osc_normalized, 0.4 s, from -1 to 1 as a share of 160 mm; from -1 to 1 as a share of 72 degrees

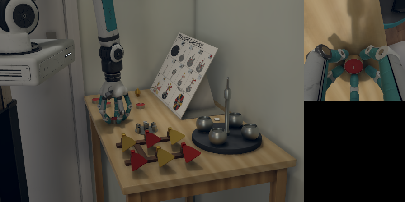R 263 312 798, -1 0 -100, -65 76 0, 46, tips 0 -31 146, 29 -9 146, 18 25 146, -18 25 146, -30 -10 146. Base. Camera 655 -1158 1357, -16 94 -31, 99 16 -3

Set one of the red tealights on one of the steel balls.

[0.000, 0.000, 0.000, 0.000, 0.000, 0.000, 0.59, 0.000, 0.040, 0.001, -0.030, 0.012, 0.001, -0.021, -0.027, 0.001, 0.019, -0.028, 0.001, 0.035, 0.014, 0.002, 0.000, 0.000, 0.000]
